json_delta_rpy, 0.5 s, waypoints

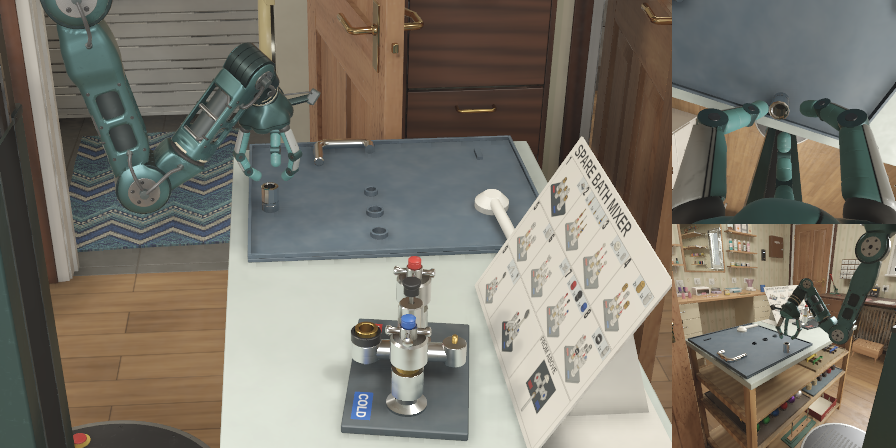R 358 140 94, 7 7 -99, -13 -99 -8, 44, tips 0 -30 152, 26 15 152, -26 15 152. Base. Camera 468 -1632 956, 0 88 -48, 100 -1 -1

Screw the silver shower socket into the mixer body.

{"arm": {"position": {"x": -5.2, "y": 6.8, "z": -12.1}, "rotation": {"roll": 0.3, "pitch": 0.2, "yaw": 2.9}, "thumb": {"thumb_x": 0.0, "thumb_y": -0.2, "thumb_z": 0.1}, "index": {"index_x": -0.2, "index_y": 0.2, "index_z": -0.1}, "middle": {"middle_x": -0.4, "middle_y": 0.1, "middle_z": 0.1}}, "base": {"forward": -0.1, "left": 0.0, "turn_left": 0.0}}
